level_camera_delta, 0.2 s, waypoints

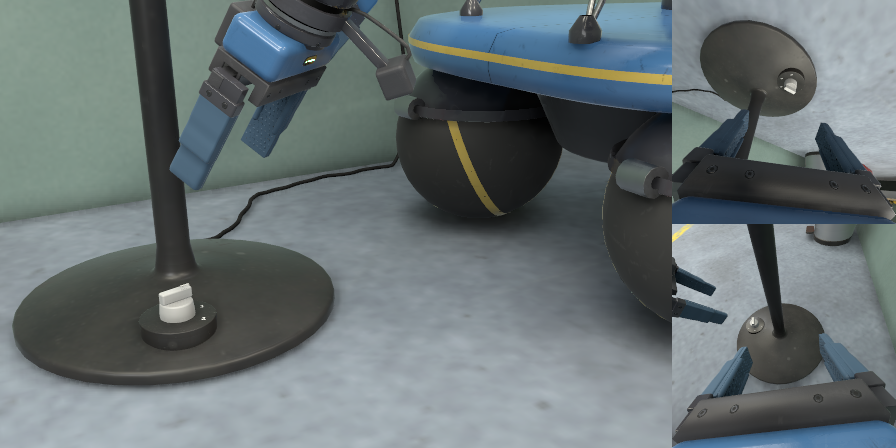R -69 102 833, -62 63 -47, -66 -9 75, 94. L -93 151 613, -49 84 23, -43 0 -90, 94. Camera 345, -1 33 94, 100 3 0

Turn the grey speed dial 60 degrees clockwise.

done
